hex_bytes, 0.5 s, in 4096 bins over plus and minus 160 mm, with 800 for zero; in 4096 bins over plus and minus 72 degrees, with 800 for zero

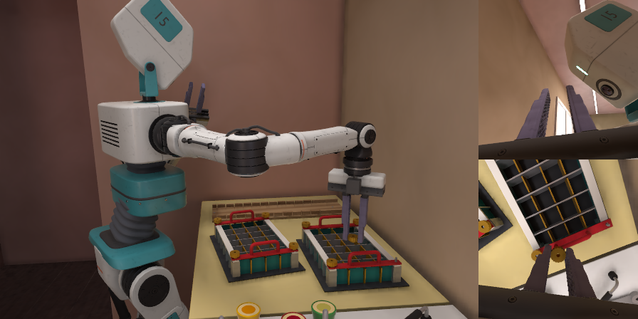R 279 391 862, -1 100 1, 88 1 -47, 25. L -145 17 1263, 27 -74 -61, -96 -14 -26, 30. Base. Camera 1347, -1 21 98, 100 3 0

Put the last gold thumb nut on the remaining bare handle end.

A7BC5E9188017FF677FFC800800800800800800C3B800800800
